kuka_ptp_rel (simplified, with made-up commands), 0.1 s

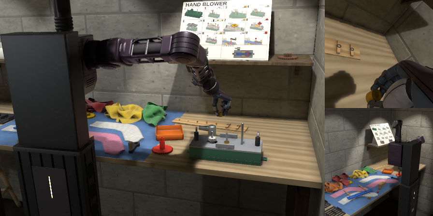R joints 66 113 -97 114 43 -46 83, 277 -553 141, 0 0 -100, 59 -81 0, 11, tips 12 26 104, 20 51 105, 5 48 105, -8 36 47, -18 36 43. Torso joints 708. Base. Camera -1067 -665 579, 92 25 -29, 25 -97 -4

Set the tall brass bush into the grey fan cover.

PTP_REL {A1 -1.18, A2 2.50, A3 0.08, A4 -1.38, A5 2.18, A6 2.76, A7 -2.57}
GRIP(0.0)
